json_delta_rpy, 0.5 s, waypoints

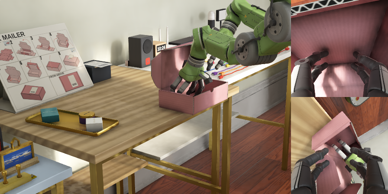R 495 -132 911, 12 64 -76, -82 49 29, 55, tips 18 -35 146, 18 35 147, -18 36 147, -18 -36 146. L 531 -17 803, 37 -7 -93, 19 98 0, 61, tips 18 41 146, 18 -35 145, -18 -39 146, -18 39 146. Base. Camera -415 1338 1316, 61 -73 -29, -77 -64 -3

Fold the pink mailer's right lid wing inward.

{"right": {"position": {"x": 34.8, "y": 32.5, "z": -3.5}, "rotation": {"roll": -2.3, "pitch": -3.9, "yaw": -5.3}, "thumb": {"thumb_x": 0.0, "thumb_y": -0.1, "thumb_z": 0.0}, "index": {"index_x": 0.0, "index_y": 0.4, "index_z": -0.2}, "middle": {"middle_x": 0.0, "middle_y": 0.0, "middle_z": 0.5}, "ring": {"ring_x": 0.0, "ring_y": 4.5, "ring_z": -0.1}}, "left": {"position": {"x": -4.1, "y": 2.3, "z": -18.3}, "rotation": {"roll": 0.0, "pitch": 0.4, "yaw": -0.2}, "grip": 0.49, "thumb": {"thumb_x": 1.2, "thumb_y": -3.1, "thumb_z": 0.1}, "index": {"index_x": 0.0, "index_y": -3.1, "index_z": 1.7}, "middle": {"middle_x": 0.0, "middle_y": 0.1, "middle_z": 0.1}, "ring": {"ring_x": 0.0, "ring_y": -0.3, "ring_z": 0.0}}, "base": {"forward": 0.0, "left": 0.1, "turn_left": 0.0}}
